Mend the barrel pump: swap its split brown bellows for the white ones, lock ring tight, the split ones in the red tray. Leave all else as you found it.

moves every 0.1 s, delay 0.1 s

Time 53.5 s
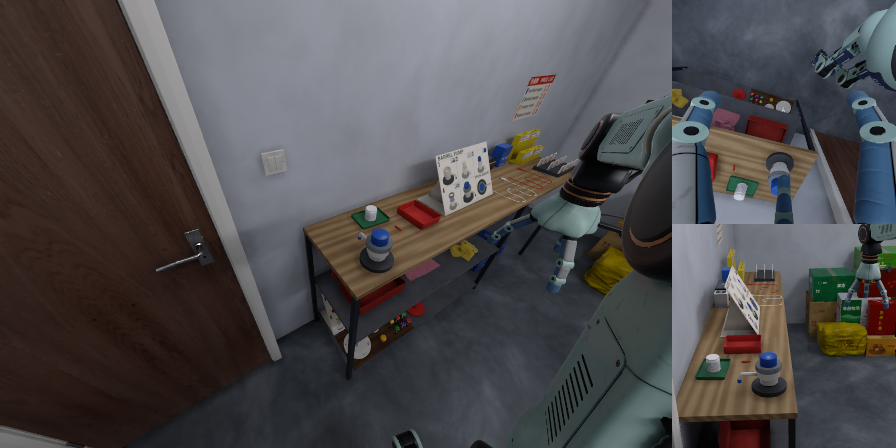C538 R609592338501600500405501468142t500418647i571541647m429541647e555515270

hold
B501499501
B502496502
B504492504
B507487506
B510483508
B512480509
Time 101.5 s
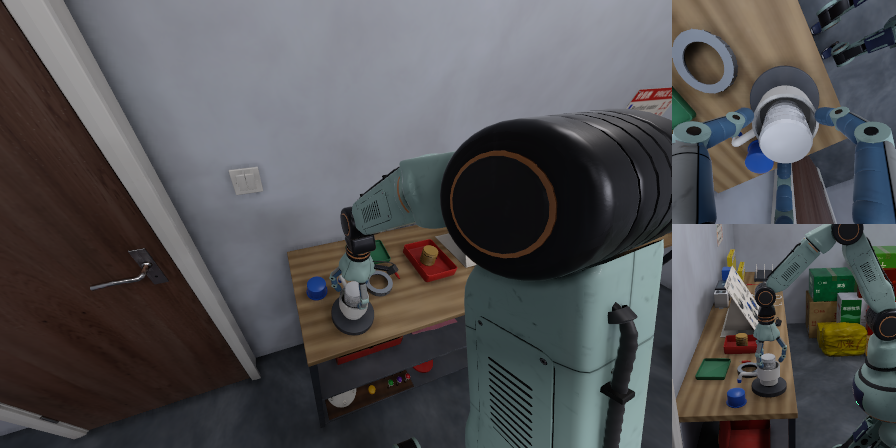C538 R512639348500600500432500427076t500454646i540523646m460523646e535521284

R500480500
R493473505
R480475514
R468485523500498500500t500497500i502501500m497501500
R461497528500494500500
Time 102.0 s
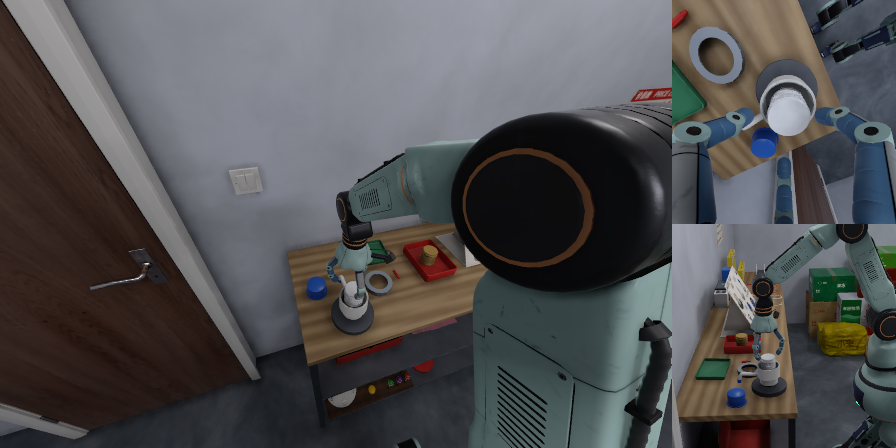C538 R508629351500600500432500427076t500454646i540523646m460523646e535520282

R459505530500489500500
R460508530500485500500
R464517526500482501500
R472532520500482501500
R482538512501484501500
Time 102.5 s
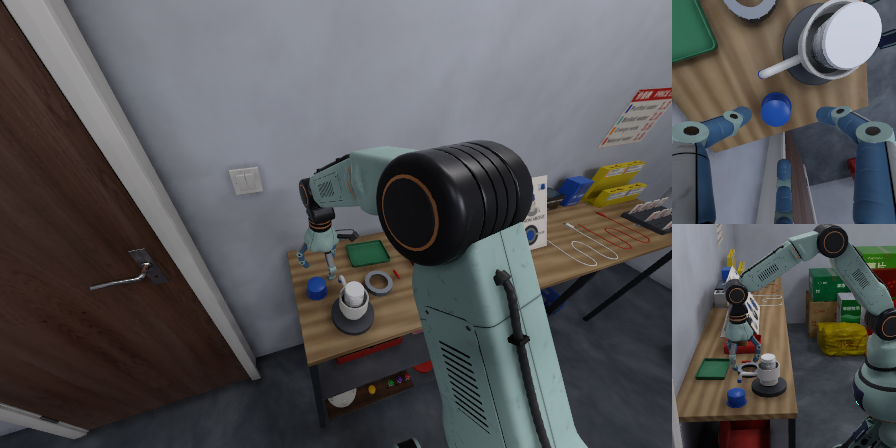C538 R486631366500600499450500413081t500451646i542524646m458524646e524532297

R492536506501487501500
R498525502501491501500
R500512500
hold
hold
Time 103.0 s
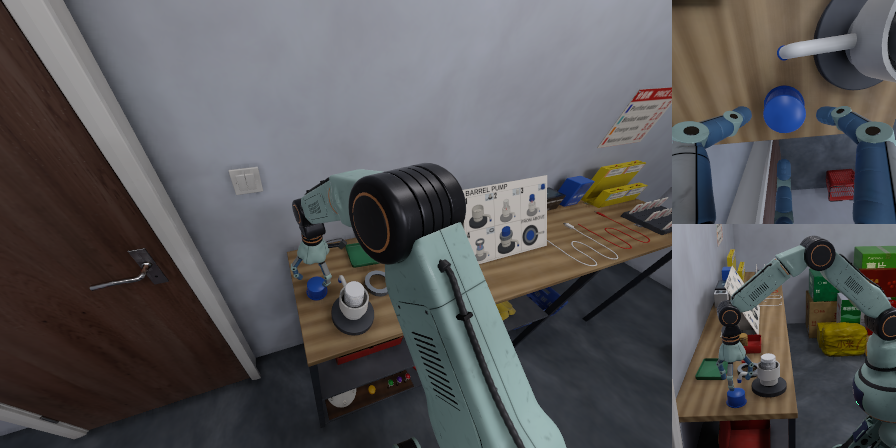C538 R481647369500600500469500405081t500451646i542524646m458524646e518540304

R500509500
R500519500
R501525500
R501527499
R500523499
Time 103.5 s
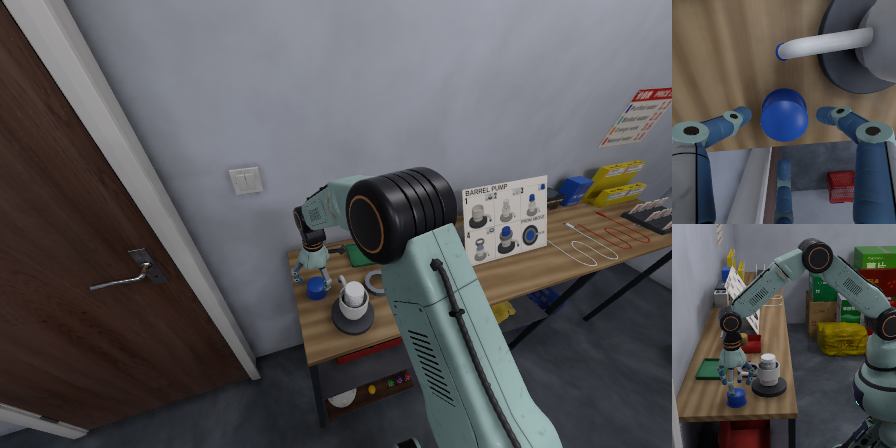C538 R481654369500600500469500405081t500451646i542524646m458524646e517542306

R500516500
R500508500
hold
hold
R500500500t500505500i496497500m505498500
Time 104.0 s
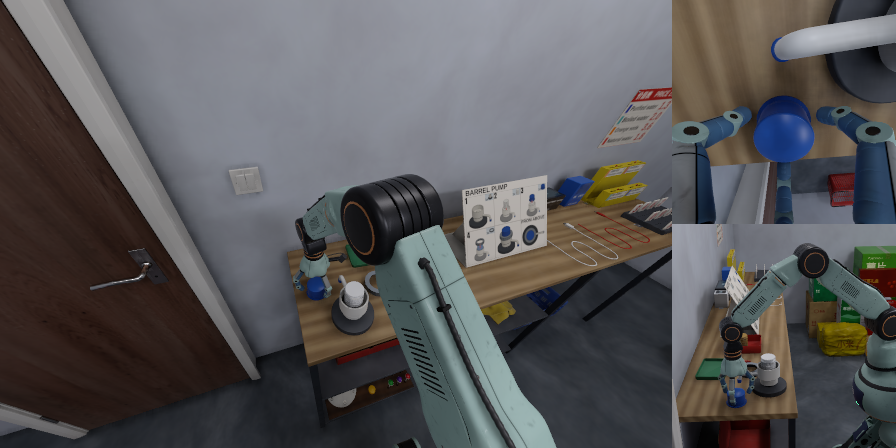C538 R481661369499600500469500405081t500451646i542524646m458524646e516546309

hold
Rt500505500i496498500
Rt500505500i496498500m504497500
Rt500505500i496498500m504497500
Rt500505500i496498500m504497500
Rt500505500i496498500m504498500
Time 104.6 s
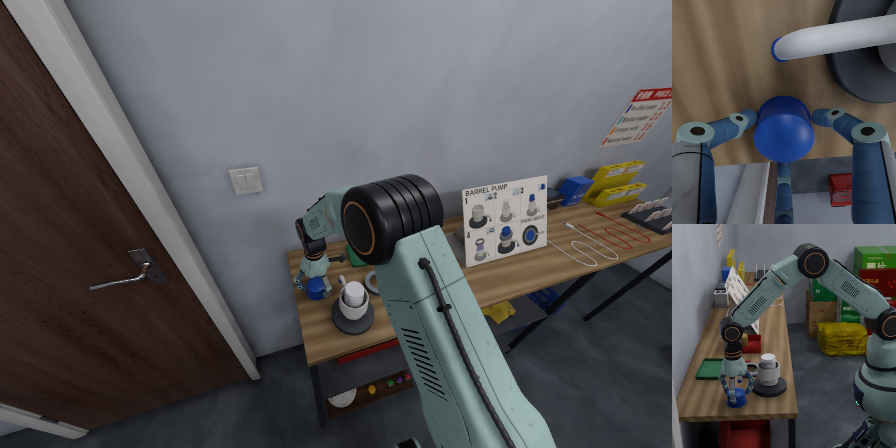C538 R481661369499600500469500405066t500460646i536521646m464521646e516546309

Rt500505500i496498500m504498500
Rt500500501i496498500m501500500
Rt500505499i493496499m507496499
Rt500512497i485491496m515491496
Rt500518494i479488492m522487492
hold
Ri480488493m520488493
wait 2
R500487500
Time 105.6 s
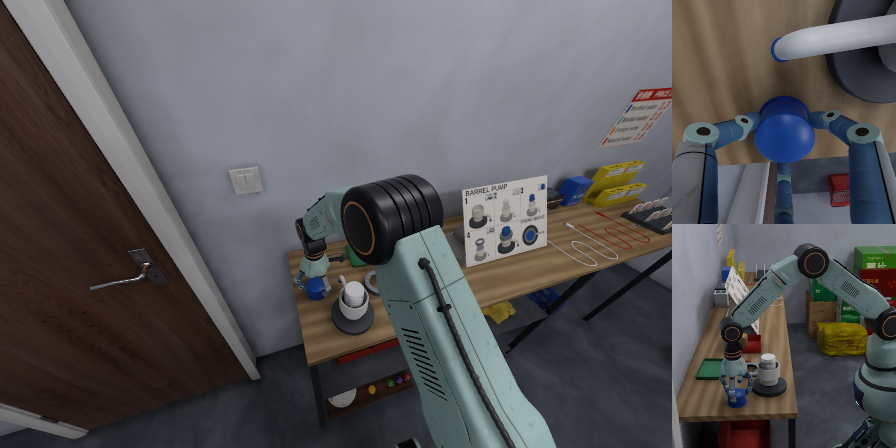C538 R481661369499600500469500405058t500464646i532519646m467519646e516546309

R500473500
R500460500
R501452499
R504448497
R508450494
